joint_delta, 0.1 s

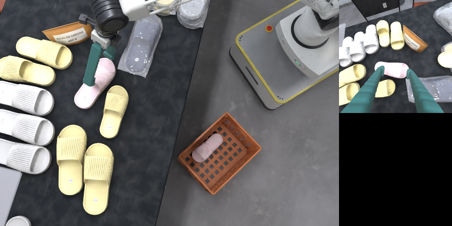R joints 13 37 60 -2 68 -130, 1120 -251 902, 27 -9 -96, -86 -47 -19, 114. Torso joints 142. Camera 1101 251 2092, -10 -16 -98, -86 52 0

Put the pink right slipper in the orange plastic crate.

R500504507499488501500
